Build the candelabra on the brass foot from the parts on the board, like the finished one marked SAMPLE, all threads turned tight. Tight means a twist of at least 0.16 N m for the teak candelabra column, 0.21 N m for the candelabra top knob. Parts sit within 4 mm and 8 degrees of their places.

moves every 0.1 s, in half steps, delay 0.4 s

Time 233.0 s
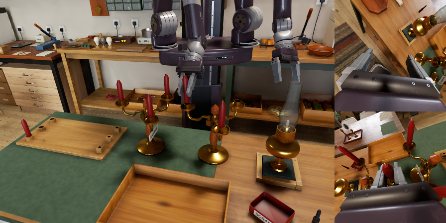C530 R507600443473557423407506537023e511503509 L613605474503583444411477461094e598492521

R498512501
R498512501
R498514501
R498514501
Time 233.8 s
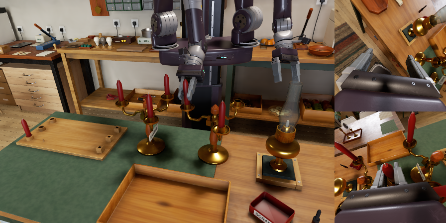C530 R508604443473557423408506538023e512506507 L613605474503583444411477461094e598492521

R500510500
R498510501
R498512501
R497512499
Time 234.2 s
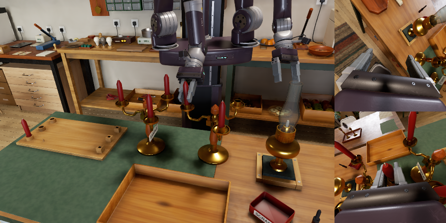C530 R508606443473557423408506537023e513507506 L613605474503583444411477461094e598492521

R500512500
R500512500
R499514498
R499502498
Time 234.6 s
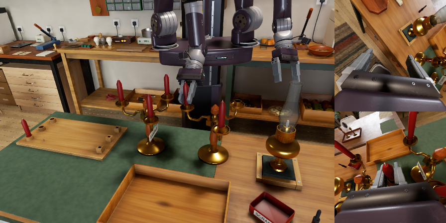C530 R508607443473557423408506538023e513509505 L613605474503583444411477461094e598492521

hold
hold
hold
hold
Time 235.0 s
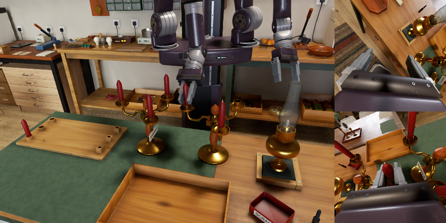C530 R508607443473557423408507538023e513509505 L613605474503583444411477461094e598492521

hold
R498502501
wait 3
R498502501
hold
hold
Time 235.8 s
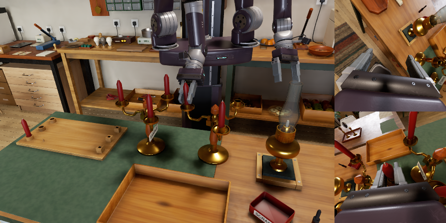C530 R508607443473557423407506537023e513508505 L613605474503583444411477461094e598492521

hold
R498502501500500500519
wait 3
R500500506
R508492525
R516484545
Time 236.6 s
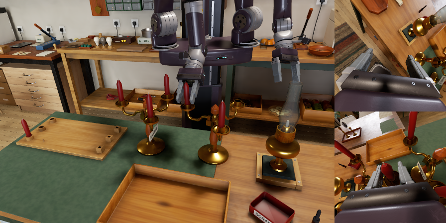C530 R508607443473558423407506537042e513508505 L613605474503583444411477461094e598492521

R524474559
R520462555
R502440516500498500500
R482422471500496500500
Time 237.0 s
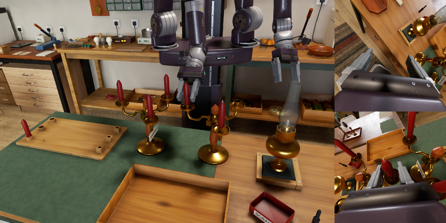C530 R509605446473557423407506537042e514507507 L613605473503583444411477461094e598492521

R469416444
R466418432501496502500
R473426427501494502500e465458503 Le495496504
R486442428501492502500
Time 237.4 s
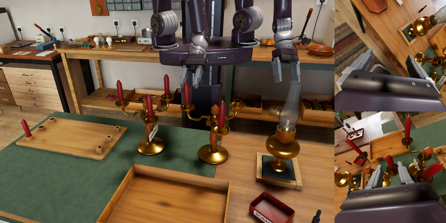C530 R512594453474557422407506536042e512499516 L613605474502583444411477461094e599492521

R507482448501492502500
R527518465499490503503
R539540478498488501500
R543548483500488500500
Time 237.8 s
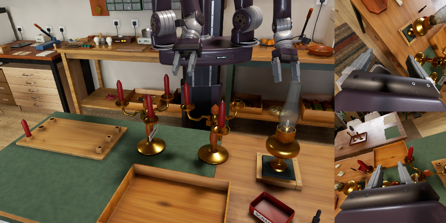C530 R506579440476558422406505533042e502489519 L613605474503583444411477461094e598492522

R539542484501488502500
R536532481501486502500
R539528478501484502500
R542530477501482502500
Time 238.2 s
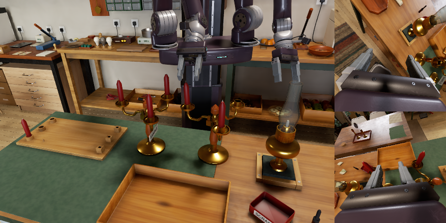C530 R511581430482558421403504525045e504491513 L613605474503583444411477461094e598492522

R539530480501486502500
R538532482502488499500
R546538475502488499500
R549540467501486502500
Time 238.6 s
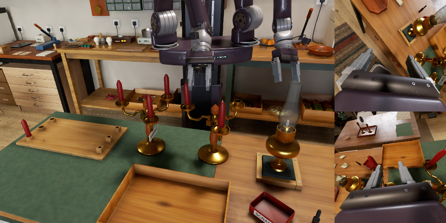C530 R520588425489559420401502515045e508496507 L613605474503583444411477461094e598492522

R543534468501488502500
R531526475500490500500
R516514487
hold
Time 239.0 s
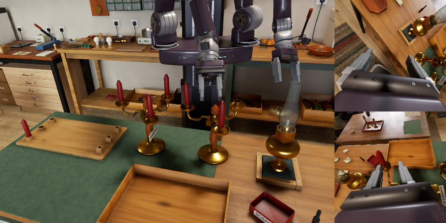C530 R528594421495560420400501507045e513503501 L613605474503583444411477461094e598492522

R499502503
hold
R499506498
R496516480
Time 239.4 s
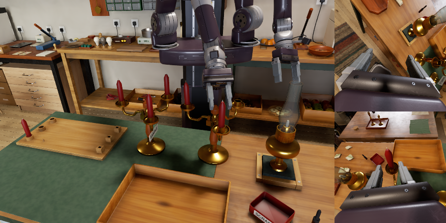C530 R535599414500560420400500500045e516508496 L613605473503583444411477461094e598492522

R496524463502500499500
R496528458
R497526460
R497522467
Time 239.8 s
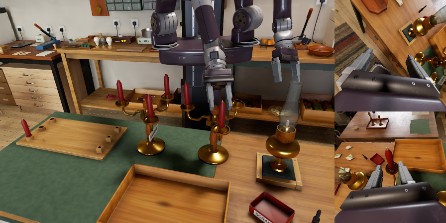C530 R535600414500560420400500500045e516509495 L613605474503583444411477461094e598492522

R497516475
R497508488
hold
hold
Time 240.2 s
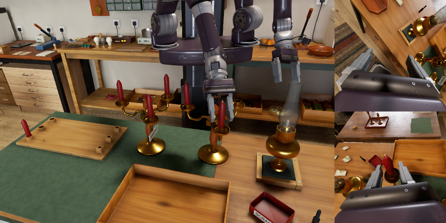C530 R535606405500561421400500500045e516515489 L613605473503583444411477461094e598492522

hold
R498502501500500500460
R498502501500500500460
R499500503500500500460
hold
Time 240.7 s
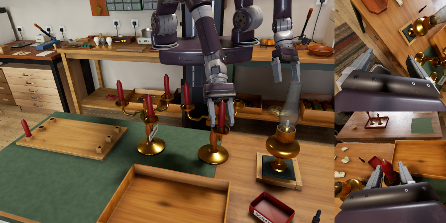C530 R534607402500561420400500500045e516518487 L613605474503583444411477461094e598492522

hold
hold
hold
hold
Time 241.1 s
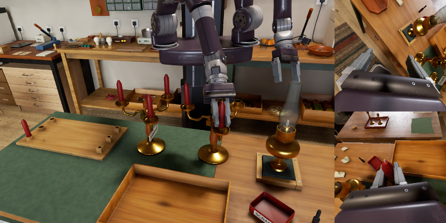C530 R534607402500561420400500500023e516518487 L613605473503583444411477461094e598492522

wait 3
R499506503
R499512503
R498516501
R496518501500502500500
R495514504500508500500
R495510504502514499500
R494512502502518499500
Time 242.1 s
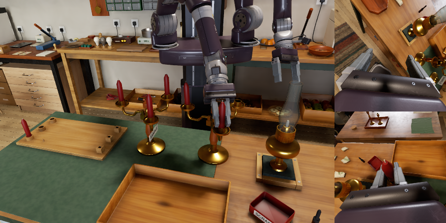C530 R535607402500560420400500500023e517519486 L613605474503583444411477461094e598492522

R494512502500520500500
R493512505500520500500
R495514504502518499500
R495514504
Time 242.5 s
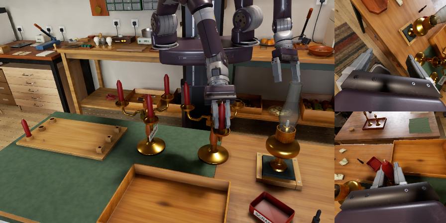C530 R534609402496560420400501506023e518520486 L613605474503583444411477461094e598492521

hold
hold
R498514505
hold
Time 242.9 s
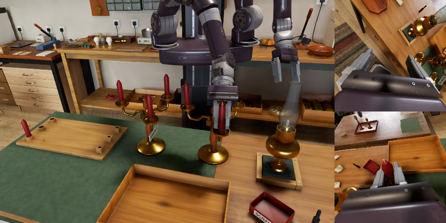C530 R533609401485560421402500519023e522521485 L613605474503583444411477461094e598492521

hold
R498502501500500500500
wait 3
R498502501
hold
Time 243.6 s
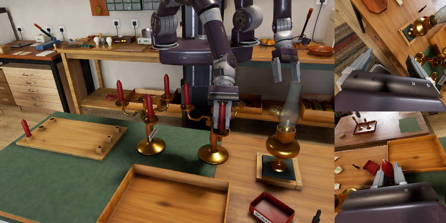C530 R534609402484560421402500520023e522521485 L613605474503583444411477461094e598492521

hold
hold
R498502501500500500519
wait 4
R499498520500502500500
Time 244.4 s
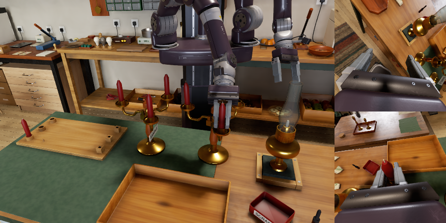C530 R534608402484560422402500520023e522520485 L613605474503583444411477461094e598492522

R504494542
R509484559
R508472568
R487460570502504499500
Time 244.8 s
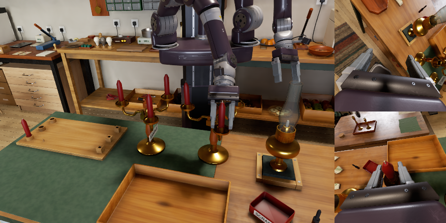C530 R534609401484560422402500520042e522521485 L613605473503583444411477461094e598492522

R456452563502508499500
R427446555500512500500
R410446549500516500500
R401450542501518502500
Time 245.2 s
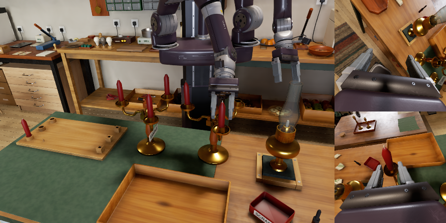C530 R535605413483560422402500521042e523514492 L613605474503583444411477461094e598492522

R393456539501520502500
R389462536501520502500
R388468532500520500500
R392476526500518500500
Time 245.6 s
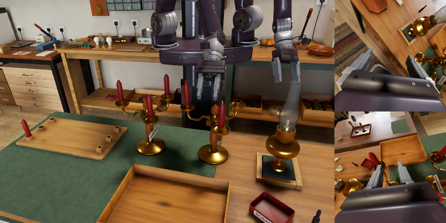C530 R522593425478560423404501528042e515501502 L613605474502583444411477461094e598492521

R401484521501516502500
R411490519501516502500
R412492518501516502500
R405494521501518502500e471488509
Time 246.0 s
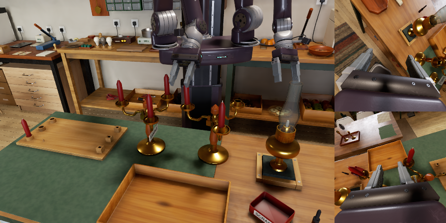C530 R500584432468560427409501541042e504493510 L613605474502583444411477461094e598492521

R391496524501520502503e467484505 Le498496501
R382498528498520501500
R382504533498520501500
R389508534501520502500
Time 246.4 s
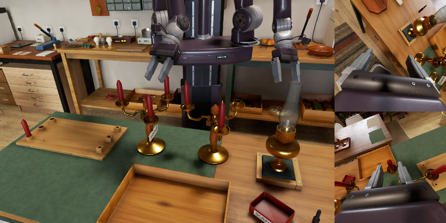C530 R480581436460561431414501550042e496490515 L613605474503583444411477461094e598492521

R398510535501520502500
R409512532501518502500
R418514531501516502500
R415520530501516502500
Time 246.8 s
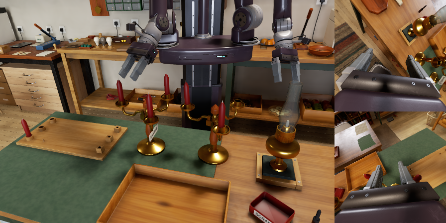C530 R460581441453561436420501560045e488489516 L613605474502583444411477461094e599492521

R404530534501518502500
R395540534498520501500
R392546533498520501500
R396552531501520502500
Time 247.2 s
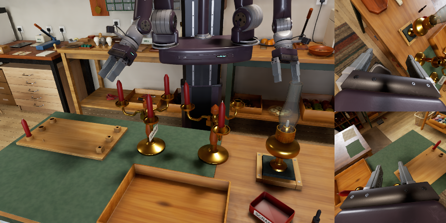C530 R437583449444561444430500571045e482490517 L613605474503583444411477461094e599492521

R402558529501518502500
R411558525501516502500
R418554522501514502500
R424554520500514500500
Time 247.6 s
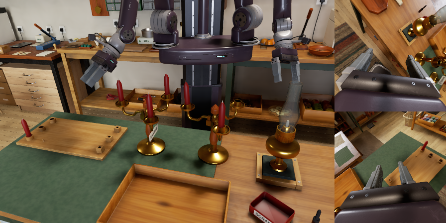C530 R416591455437561452440501580045e472497513 L613605474503583444411477461094e599492521

R426556519500514500500
R421560519501514502500
R413566520499514503500
R408568522499516503500
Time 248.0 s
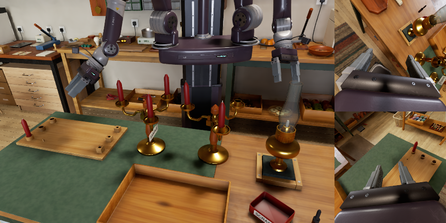C530 R396603460432561460449500586045e459508508 L613605474503583444411477461094e599492521

R408570524500516500500
R410568523500516500500
R408568524501516502500
R413566524501516502500e442574495 Le495496504
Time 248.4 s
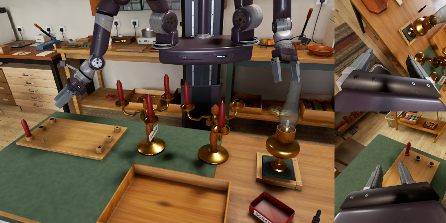C530 R379616464428561467458500591045e447521505 L613605474503583444411477461094e599492521

R416562523501514502500
R433550521498512501500
R452536515498508501500
R475520508
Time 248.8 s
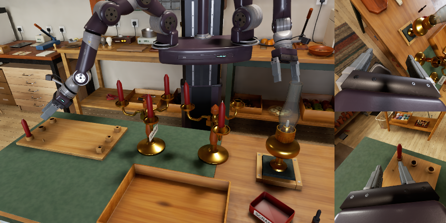C530 R359631468425561476469500595045e435539504 L613605474503583444411477461094e599492521

R491506506501502502500
R499500503
hold
hold
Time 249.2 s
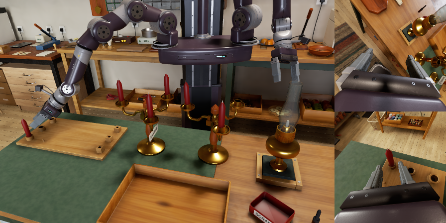C530 R344642471423561482478500597045e426553504 L613605474503583444411477461094e598492521

R486510497
R467520492498498501500
R457526489
R459524489
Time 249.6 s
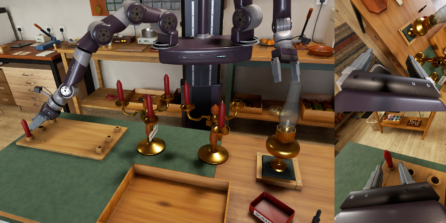C530 R343643472422561483478500598045e426555504 L613605474503583444411477461094e598492522

R466522490
R469518493
R480512497
R493504499
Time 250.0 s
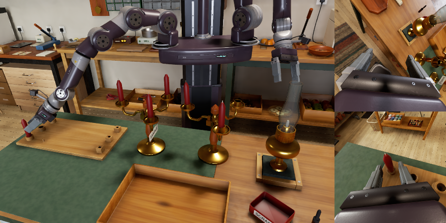C530 R336646470423561482478500597045e424563504 L613605474503583444411477461094e598492522

hold
hold
hold
R501500502500500500460
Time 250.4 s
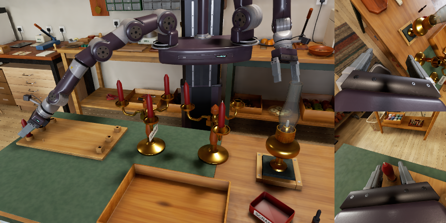C530 R330650468423561482478500597045e422572505 L613605474503583444411477461094e598492521

R501500502500500500460
R501500502500500500463
hold
hold
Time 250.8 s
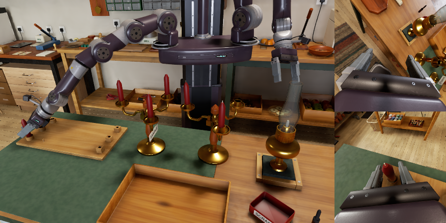C530 R329650468422560482477500597045e422573505 L613605474503583444411477461094e598492521

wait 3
R504500499
hold
hold
R503480501498500501500
R504456500
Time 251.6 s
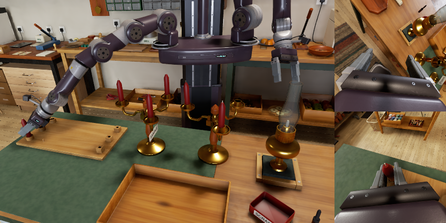C530 R329650468422561482477500597023e422573505 L613605474503583444411477461094e598492522

R518438497500498500500
R536430492501494502500
R559424487501488502500
R581424481500482500500
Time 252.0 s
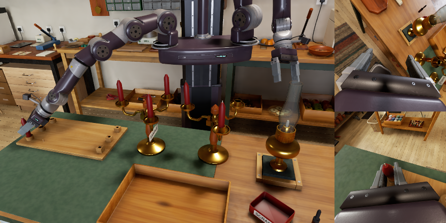C530 R330649468422560482477500597023e422571504 L613605474503583444411477461094e598492522

R591424479500482500500
R592428478500482500500
R594432477500480500500
R598434476500480500500
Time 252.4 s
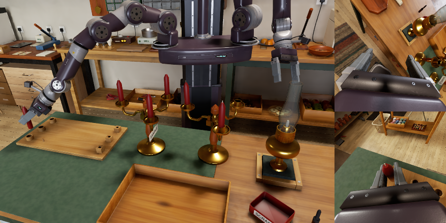C530 R339632465423559477471500596023e425552503 L613605474503583444411477461094e598492521

R601436477500480500500
R601440477500480500500e569430515
R592446478500482500500
R587452480500484500500
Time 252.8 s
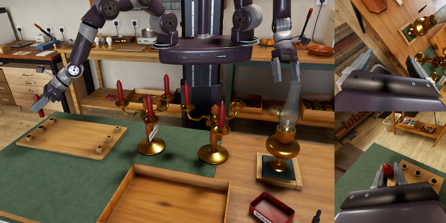C530 R359616461426558466458500591023e436531504 L613605474503583444411477461094e598492522

R585454481500484500500
R589456479500484500500
R596454476500482500500
R604452473500480500500
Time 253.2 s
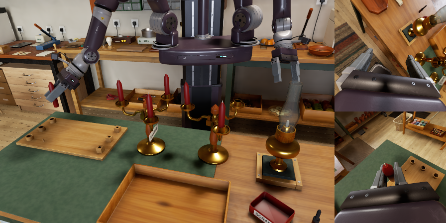C530 R380603456431558456446500584023e449516507 L613605474503583444411477461094e598492522

R609452471500480500500
R611454470500480500500
R611456470500480500500e555456523
R612460468500480500500e546450512 Le500494500
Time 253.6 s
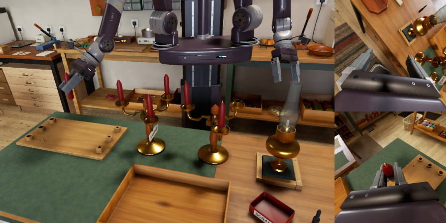C530 R400593451437558448436499577023e462506511 L613605474503583444411477461094e598492522

R614462467500478500500e541450505 Le497496503
R614466467500478500500e541458510 Le495498504
R614468467500478500500e541470516
R617470468500478500500e536470509 Le498496501
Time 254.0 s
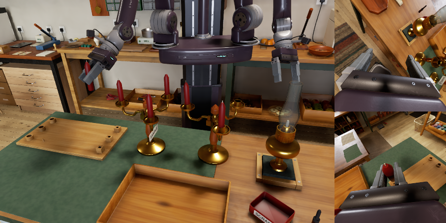C530 R423583445444557440426499567023e475497516 L613605474503583444411477461094e598492522

R619474469500478500500e535476507
R619482469500476500500e532482504 Le497496503
R619488469500474500500
R616494473500474500500
